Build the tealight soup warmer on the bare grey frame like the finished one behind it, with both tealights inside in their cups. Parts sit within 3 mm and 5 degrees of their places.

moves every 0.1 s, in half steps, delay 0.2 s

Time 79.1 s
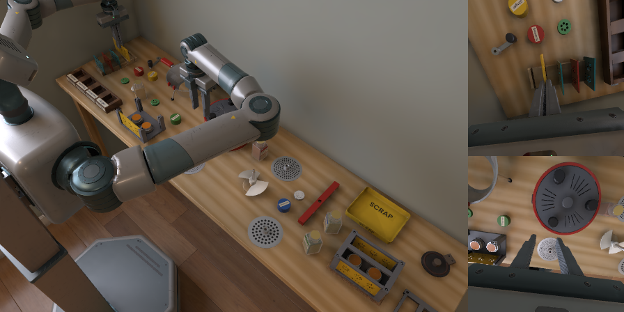C551 R467735494500600500574500432046e515671423 L363751620500600500424500435002e309671553

L546434402500496500500e473460490
L555466381500496500500
L561484372
L563494368498496500500
L563498366498496500500e502488498
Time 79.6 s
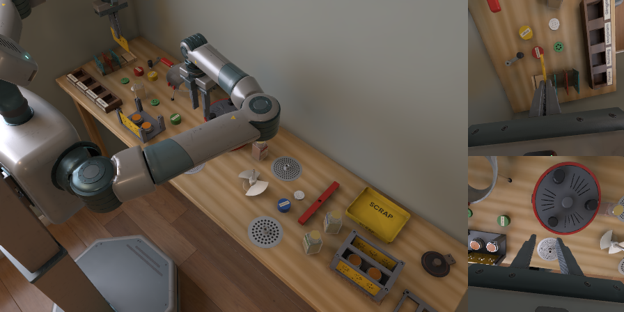C551 R467735494500600500574500432046e515671423 L371735604500600501425500433002e302663551

L563498366498494500500
L565498367
L563498366498496500500
L565498367498496500500e540484504
L565498367498496500500
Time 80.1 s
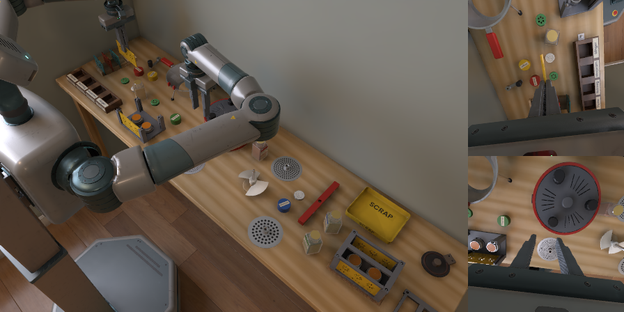C551 R467735494500600500574500432046e515671423 L384734577500600501428500431002e303660551

L565500367498496500500
L563498368498496500500
L563498368498496500500e574480504
L563498368498496500500
L561502370500496500500
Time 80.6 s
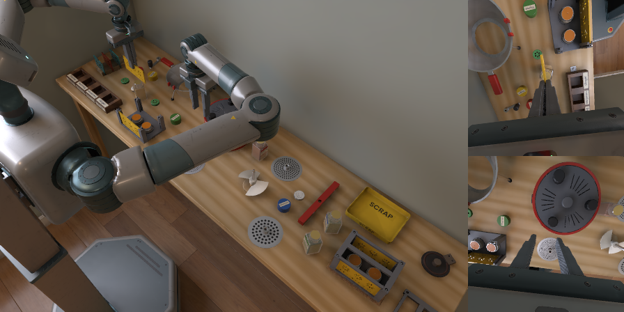C551 R467735494500600500574500432046e515671423 L397734551500600501430500429002e314656552

L556512377500496498500
L549522392
L536528423498498500500e565506500
L522532453498498500500e542508501
L509524479e522510501
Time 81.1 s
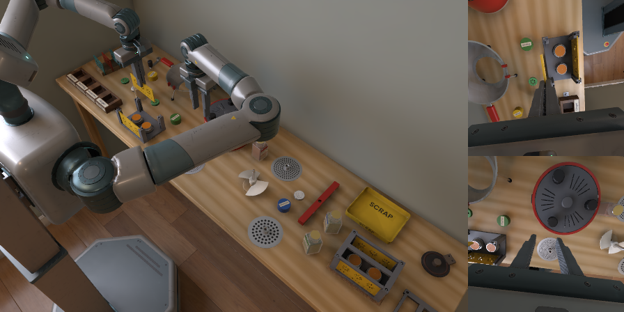C551 R468735494500600500574500432046e515671423 L409737526500600501432501427002e331654551

hold
L499502496
hold
hold
hold
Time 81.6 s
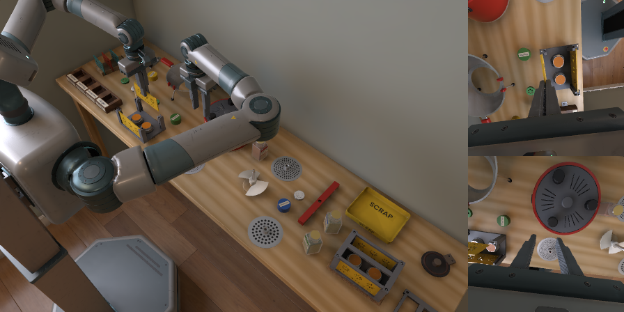C551 R467735494500600500574500432046e515671423 L411741522500600500432500427002e334655551

hold
hold
L498498500
hold
L498498500
L498498500
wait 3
L498512498
L499526496
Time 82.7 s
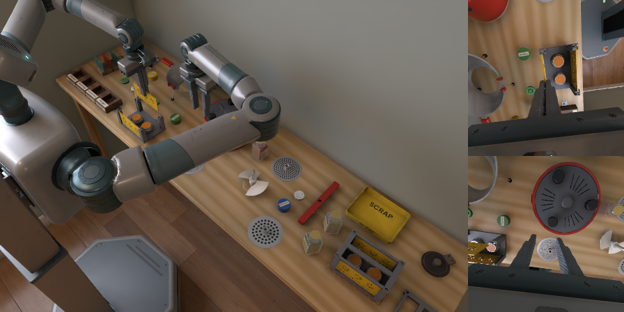C551 R467735494500600500574500432046e515671423 L411741522500600500432500427002e333655552

L499534496
L500532498
L500528498
L500530498
L498544498
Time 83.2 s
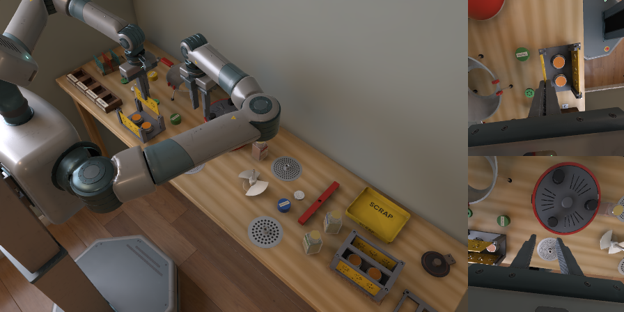C551 R467735494500600500574500432046e515671423 L411747522500600500432500427002e334659552

L498560498
L498566498e511538506
L498560498e512534504
L498546498e508528503
L498532498e506524503
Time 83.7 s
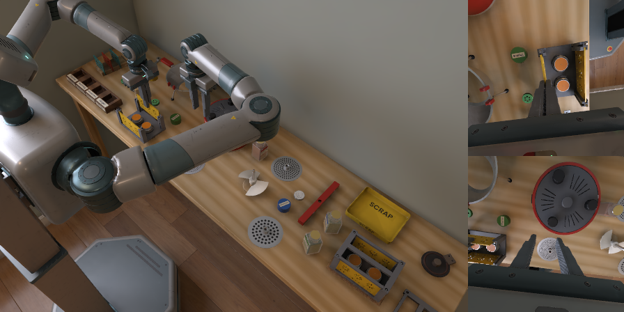C551 R467735494500600500574500432046e515671423 L411758522500600500432500427002e336665553

L498518498e506512501
hold
hold
L498498498500500500500
hold
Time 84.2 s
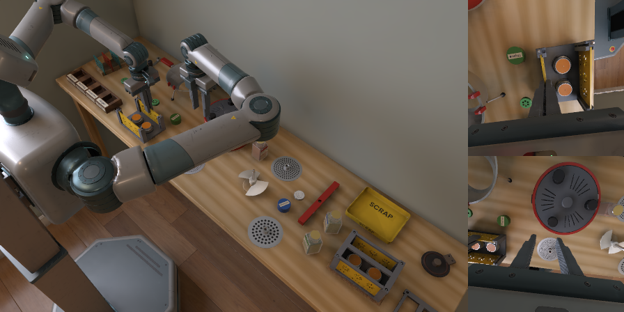C551 R467735494500600500574500432046e515671423 L411763522500600500432500426002e337668553

hold
L500498498500500500514
hold
hold
hold
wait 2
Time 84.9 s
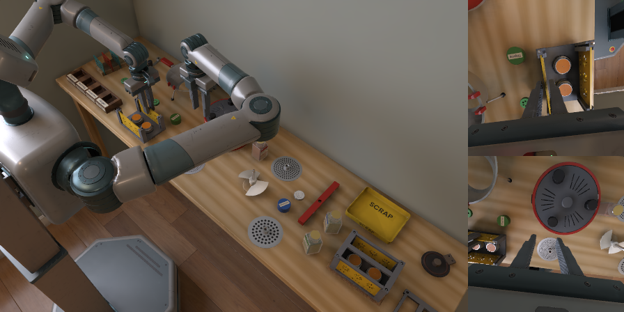C551 R467735494500600500574500432046e515671423 L411763522500600500432500426016e337668553

L498478498
L496454501
L490424515
L477408533
L458422562500502500500
L444446588500504500506e413482499
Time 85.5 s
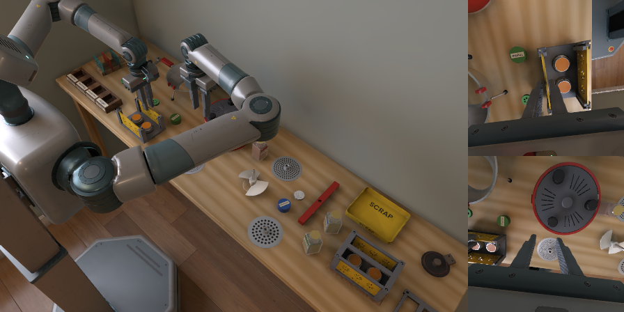C551 R468735494500600500574500432046e515671423 L410755524500600500432500426016e333662553

L431474607e403500499
L427488614500504500500e405510497
L425496618500504500500e414514495
L425498618500504500500e420518494
L425498616500504500500e434514492
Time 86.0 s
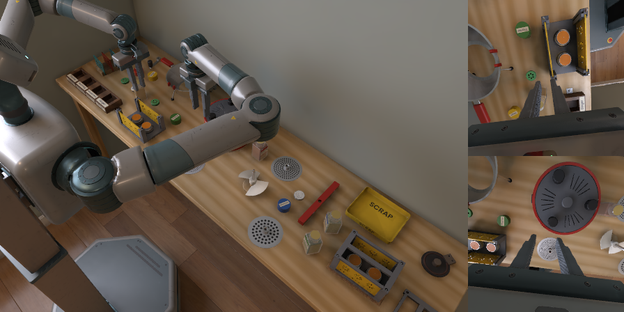C551 R467735494500600500574500432046e515671423 L398746543501600500431500428022e313661553

L425498616502504500500
L425498616502504502500
L425498616502504502500
L427498616502504500500
L427498616502504500500e476514496
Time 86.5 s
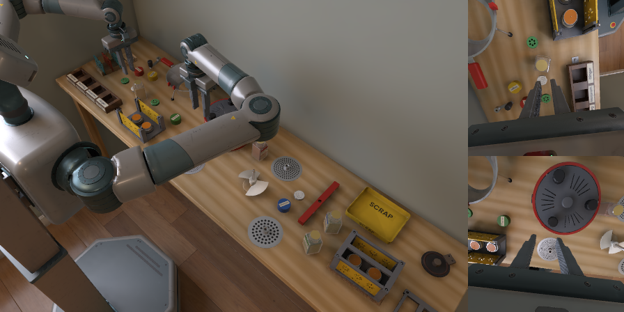C551 R467735494500600500574500432046e515671423 L383746568500600499428500430022e299665551

L427498618502504500500e486508498
L427498616502504500500e494506499
L427498616502504500500
L427500614502504500500
L433510605502504500500
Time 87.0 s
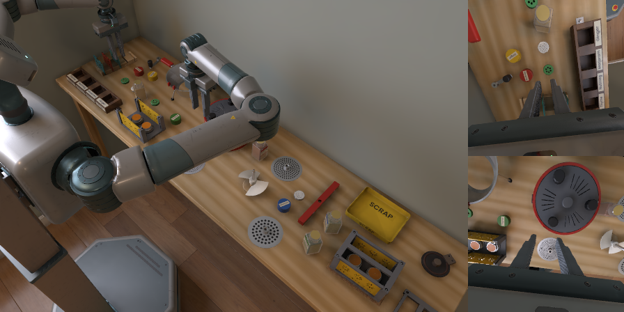C551 R467735494500600500574500432046e515671423 L368747593500600499426499432022e295667550

L443520590
L460528563
L478530537504502501500
L490522515
hold
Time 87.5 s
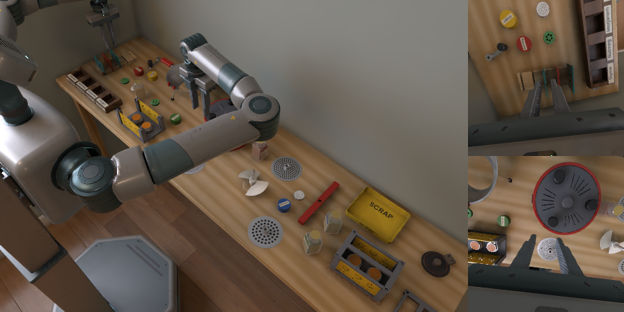C551 R467735494500600500574500432046e515671423 L355750612501600498425500434022e297671551

hold
hold
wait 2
L503498496
hold
L503496494
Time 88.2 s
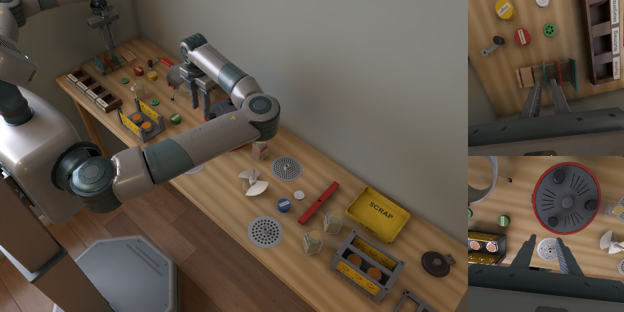C551 R467735494500600500574500432046e515671423 L355753614500600500424500434022e297672551

hold
L501496496
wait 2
L501518496e514502504
L501538496500502502500
L501550496
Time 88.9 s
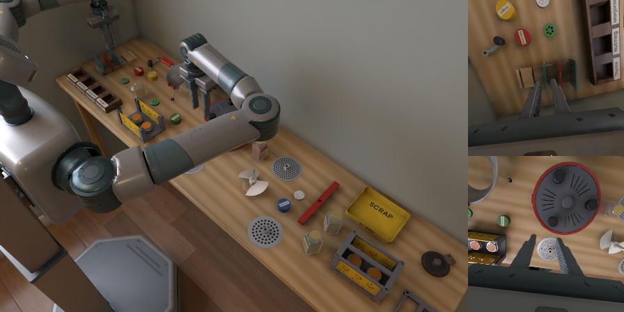C551 R467735494500600500574500432046e515671423 L355753613500600500424500434022e297672551

L500550498
L500540498
L500528498
hold
hold
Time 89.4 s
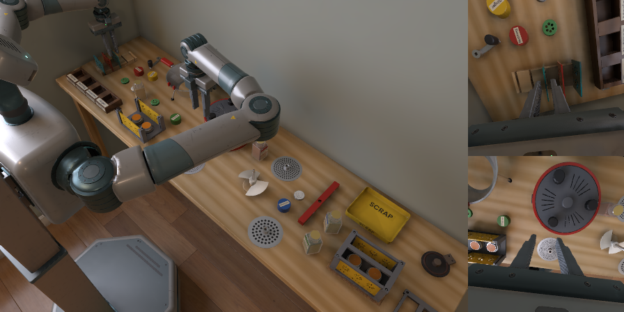C551 R467735494500600500574500432046e515671423 L355762613500600499424499435022e299676552

hold
L501498496500500500478
hold
hold
hold
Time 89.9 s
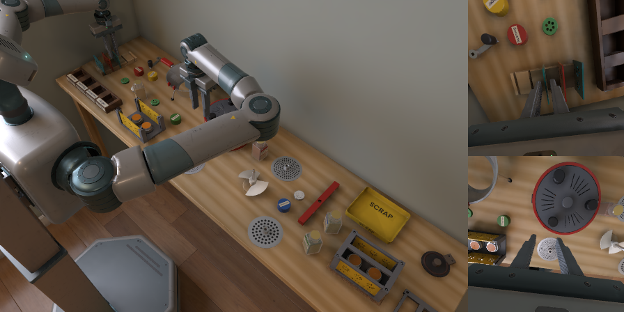C551 R467735494500600500574500432046e515671423 L355764613500600500424499435002e299676552

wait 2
L500480498
L500456498
L500418498
L501388496e501452496
L501374496
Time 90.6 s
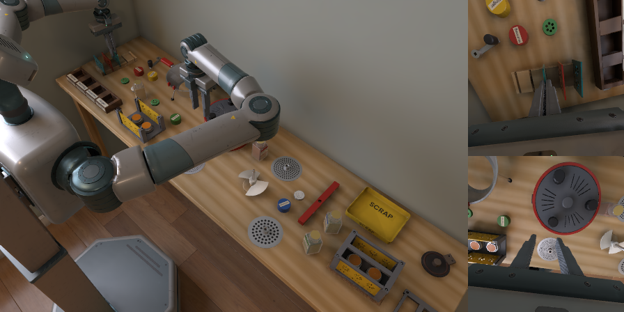C551 R467735494500600500574500432046e515671423 L355759614500600500424499435002e298674551

L501378496
L501404496
L501432496
L500460498
hold
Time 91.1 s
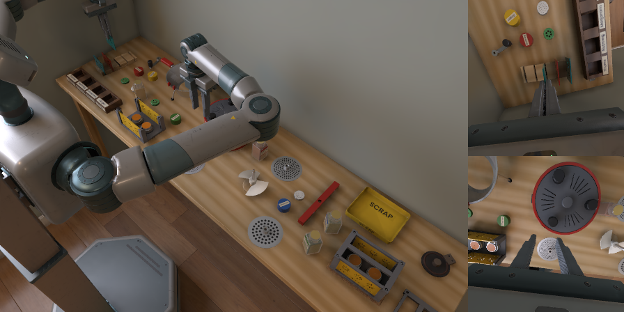C551 R467735494500600500574500432046e515671423 L355737613500600500424499435002e298665550

hold
L501496496
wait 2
B500496502
B498484506
B496468513
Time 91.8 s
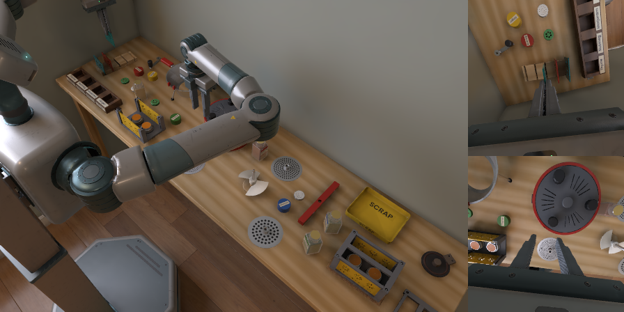C551 R467735494500600500574500432046e515671423 L355735614500600499424499435002e298664550

B494455518
B494449520
B494449520
B495456518
B497470513
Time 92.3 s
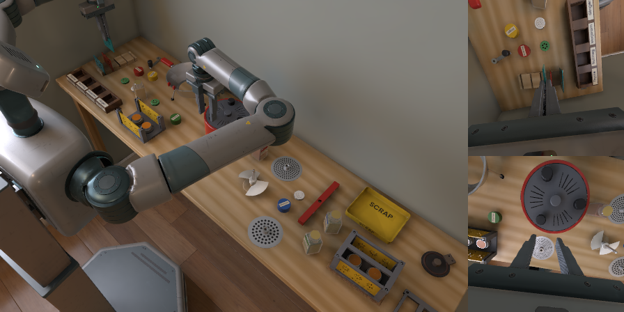C551 R477735485500600501577500437046e530671416 L358734598499600500428500431002e305664530

B499487506
hold
hold
hold
hold
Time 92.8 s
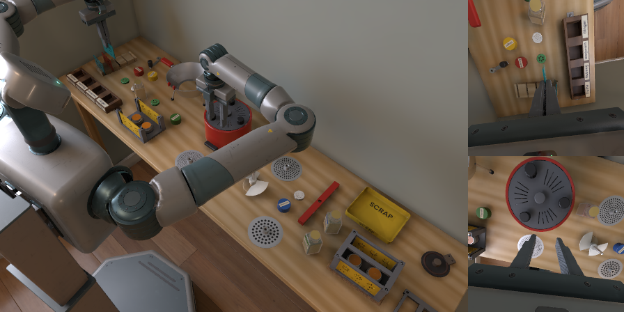C551 R481735482500600500579500439046e535671415 L359735591499600499430499429002e308664523

hold
hold
hold
hold
hold
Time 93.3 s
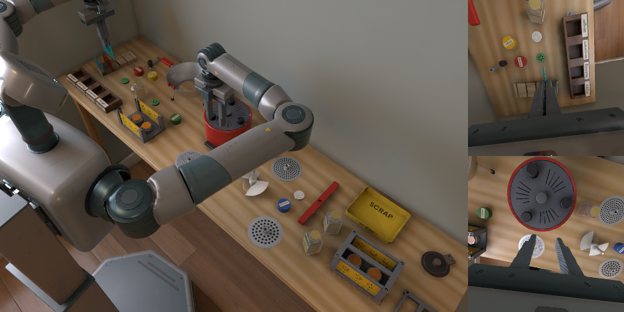C551 R482735481500600500579500439046e535671415 L359734591499600500430499429002e308664523

hold
hold
hold
L511496480500508500500
L522498461500518500500
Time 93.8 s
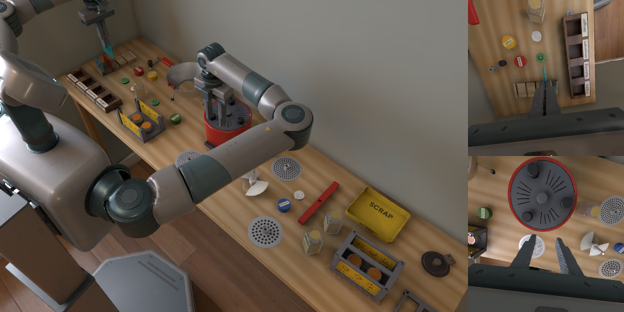C551 R481735482500600500579500439046e535671415 L359735591500600499430499429002e307664523

L541498434500530500500
L554496411500540500500
L565496397500546500500e487496494
L568496391498548500500e493490495
L568496391498550500500
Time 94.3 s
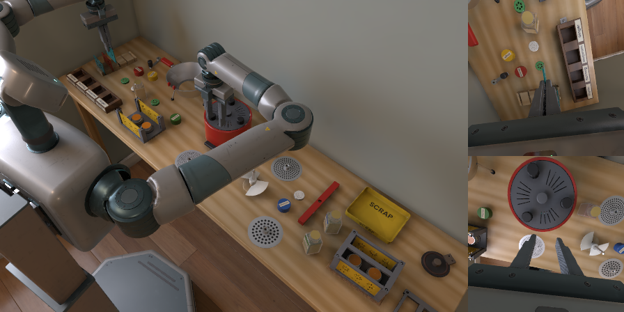C551 R481735482500600500579500439046e535671415 L366735581499600500419499442002e303664521

L568496391498550500500
L568498389498550498500
L570498389498550498500
L568498389498550500500e527488508
L570496389498552500500
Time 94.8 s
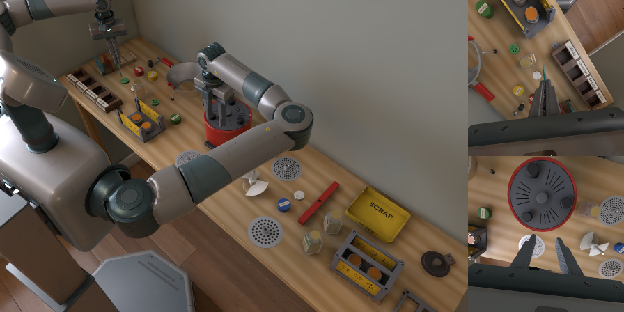C551 R481735482500600500579500439046e535671415 L380735559499600500403500474002e303663521

L570496391498550500500
L568498391498550500500
L568498391498550500500
L568498391500550500500e562486516
L568498389500550498500e569484515
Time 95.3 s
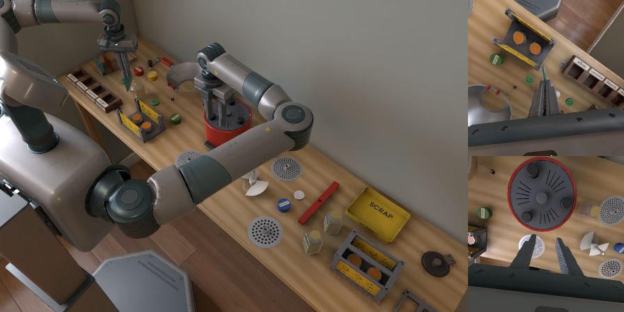C551 R481735482500600500579500439046e535671415 L394735537499600500401499510002e311660524

L568496389498550498500
L568498389498550500500
L565502393498550500500
L562512402498548500500
L554522413498542498500e582502509
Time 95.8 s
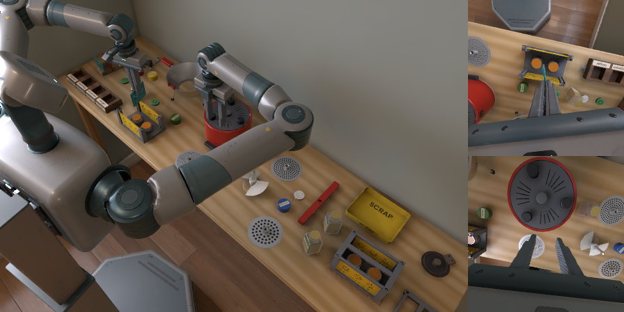C551 R481735481500600500579500439046e535671415 L408735514500600500411500545002e327657527

L538530437500534498500
L520532461500524500500
L509522481
hold
hold
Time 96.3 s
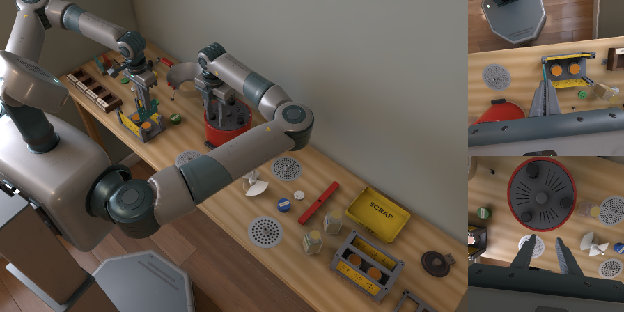C551 R481735481500600500579500439046e535671415 L417740500500600500425500567002e338659528

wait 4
L498498500
hold
hold
hold
L496514499500502498500
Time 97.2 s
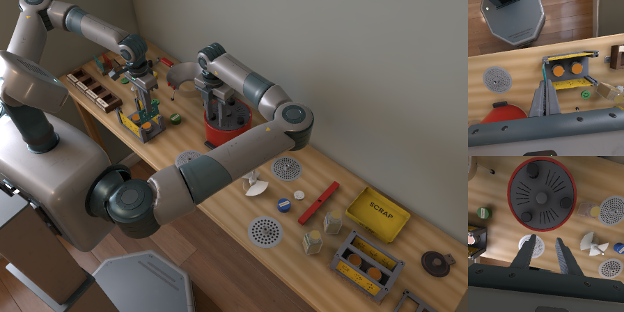C551 R481735481500600500579500439046e535671415 L417741500500600500426500567002e338659528

L494526501
L494534501
L496530501
L498528500
L500530498
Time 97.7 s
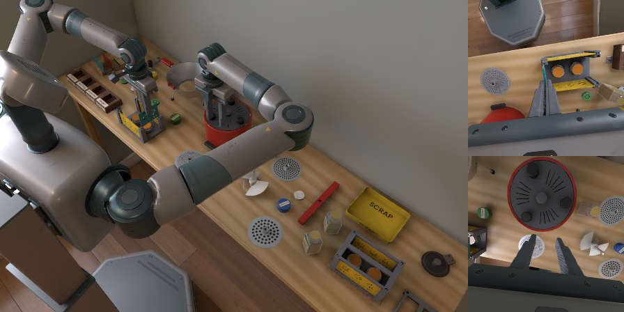C551 R481735482500600500579500439046e535671415 L416746501501600500427501568002e337662529

L500546498502500500500
L498560498
L498566498
L498560498
L498546498e508526503
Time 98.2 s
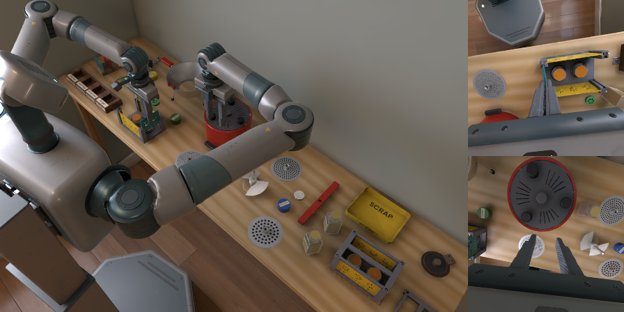C551 R481735481500600500579500439046e535671415 L417756501500600500427500568002e339669530

L498532498e504516503
L498518498
hold
hold
hold
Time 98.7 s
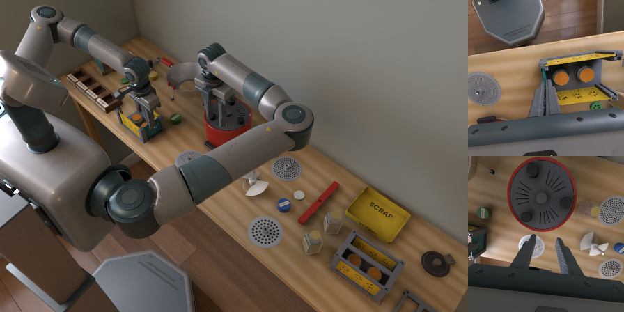C551 R481735481500600500579500439046e535671415 L416763501501600500427500568002e340672530

L498498498500500500514
hold
hold
L500498500
hold
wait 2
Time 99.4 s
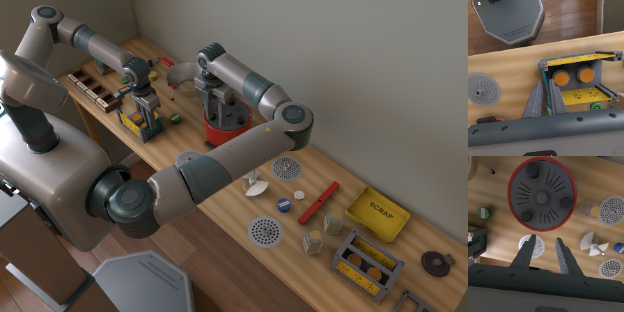C551 R481735481500600500579500439046e535671415 L416763501501600500427500568016e340672530

hold
L500476498
L498450500
L485420516500492500500
L468408534500482500500
L447422565500470500500
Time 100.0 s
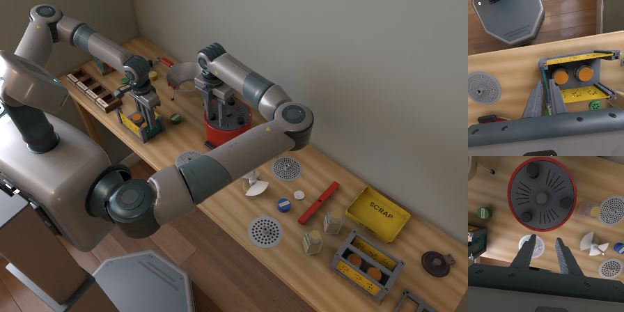C551 R481735482500600500579500439046e535671415 L416758501501600500426500568016e338669530

L428448588500460500506e399480484
L415476606500454500500e394498481
L411490614500452500500e400502478
L409498613500454502500
L409498613500454502500
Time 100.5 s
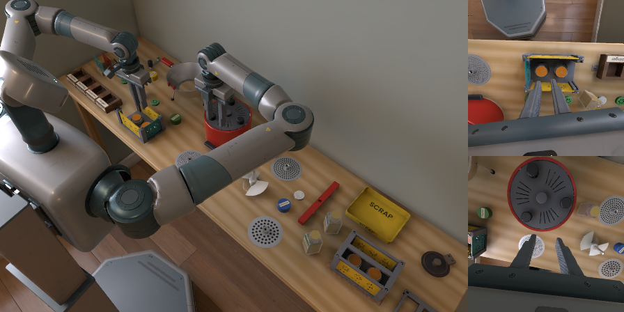C551 R481735481500600500579500439046e535671415 L404746517501600500412501548022e318665526

L411498614502454500500
L409498613502452500500
L411498614502452500500e447508479
L409498613502452502500
L411498614502454502500
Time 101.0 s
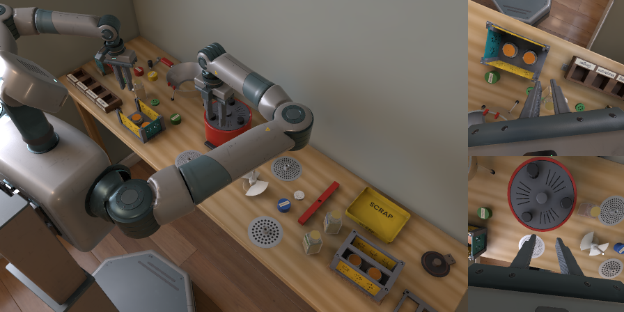C551 R481735482500600500579500439046e535671415 L386746541501600500401501516022e302668521

L412498612502454502500
L412498612502454500500
L411496614502452500500e492504497
L411496614502452500500e504504503
L411496614502452500500e515504508
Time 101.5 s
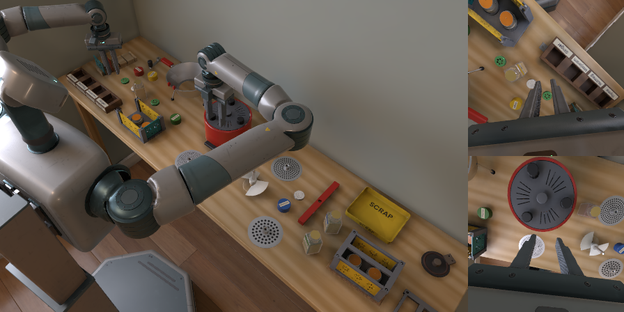C551 R481735482500600500579500439046e535671415 L367746565500600500402500482022e295670518

L411498614502454502500e526504512
L414500612502454502500
L419508603502456502500
L429520590502460502500
L449528565502470500500
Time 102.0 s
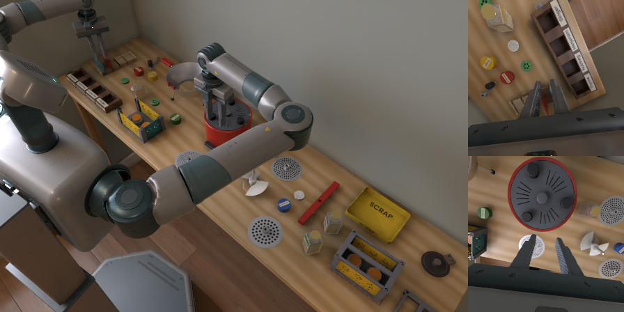C551 R481735482500600500579500439046e535671415 L348747589500600499413500450022e300671521

L472532538504478501500
L489522517
L497512504
L500502500
hold
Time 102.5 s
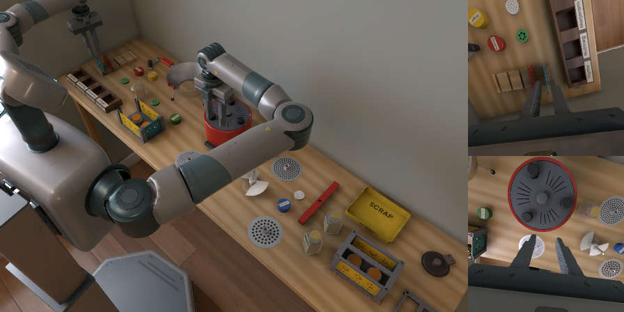C551 R481735482500600500579500439046e535671415 L340752601500600500424500435022e304674523

hold
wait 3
L503494494
hold
hold
hold
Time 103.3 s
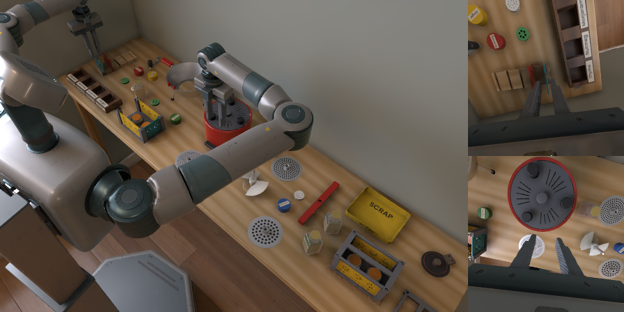C551 R481735482500600500579500439046e535671415 L340753601500600500424500435022e304674523

hold
L501518494498498500500
L499538494
L499552494e519520509
L501550496e517522509
L501540496e515518506
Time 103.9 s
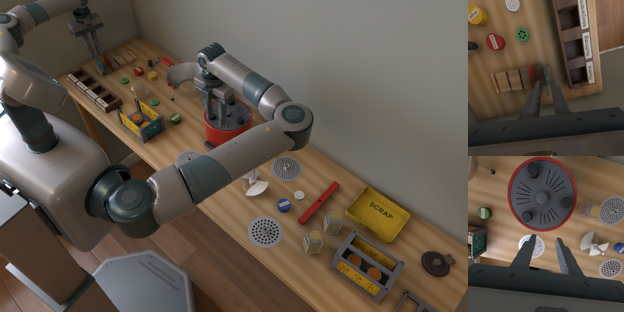C551 R481735482500600500579500439046e535671415 L340756600500600499424500435022e305677523

L501528496
L501514496
hold
hold
hold
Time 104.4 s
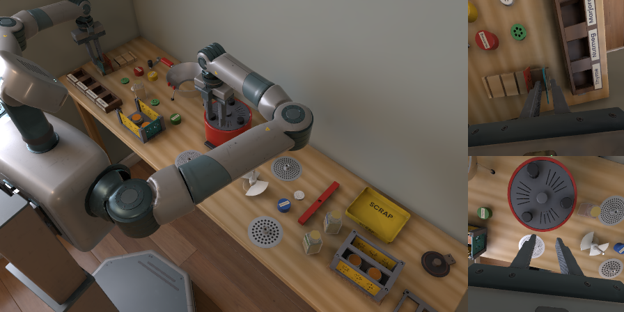C551 R481735482500600500579500439046e535671415 L340764600500600499424500435022e306679523

L500498498500500500478
hold
hold
L501496496
hold
hold
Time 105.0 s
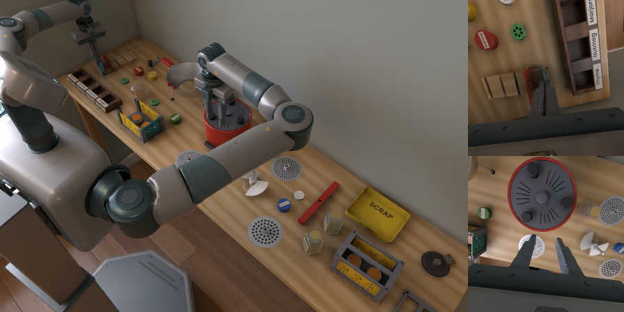C551 R481735482500600500579500439046e535671415 L340764600500600499424500435002e306679524

hold
L501478496
L501456496
L501420496
L503394494
L505378491500506500500e503446496
L513378480500514502500e499450494
